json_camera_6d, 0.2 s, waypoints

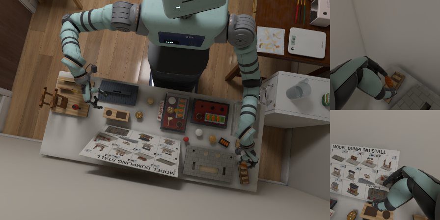R -273 -38 952, 62 34 70, -36 92 -13, 26, tips 13 12 104, 12 66 105, 5 36 62. L 389 269 1061, -27 69 68, -91 -41 6, 20, tips 12 -17 104, 12 -62 105, 6 -37 61. Base. Camera 1184, 0 -14 -99
{"right": {"position": [-0.273, -0.038, 0.952], "rotation": [0.695, 0.173, -0.698, -0.360, 0.924, -0.129], "gripper": 0.026, "thumb": [0.013, 0.012, 0.104], "index": [0.012, 0.066, 0.105], "middle": [0.005, 0.036, 0.062]}, "left": {"position": [0.389, 0.269, 1.061], "rotation": [-0.321, 0.599, -0.734, -0.908, -0.414, 0.060], "gripper": 0.020, "thumb": [0.012, -0.017, 0.104], "index": [0.012, -0.062, 0.105], "middle": [0.006, -0.037, 0.061]}, "base": [0.000, 0.000, 0.000]}

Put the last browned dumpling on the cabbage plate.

{"right": {"position": [-0.273, -0.037, 0.953], "rotation": [0.695, 0.173, -0.697, -0.360, 0.924, -0.129], "gripper": 0.026, "thumb": [0.013, 0.012, 0.104], "index": [0.012, 0.066, 0.105], "middle": [0.005, 0.036, 0.062]}, "left": {"position": [0.379, 0.243, 1.065], "rotation": [-0.426, 0.541, -0.725, -0.832, -0.550, 0.079], "gripper": 0.016, "thumb": [0.012, -0.019, 0.104], "index": [0.013, -0.059, 0.104], "middle": [0.005, -0.037, 0.062]}, "base": [0.000, 0.000, 0.000]}
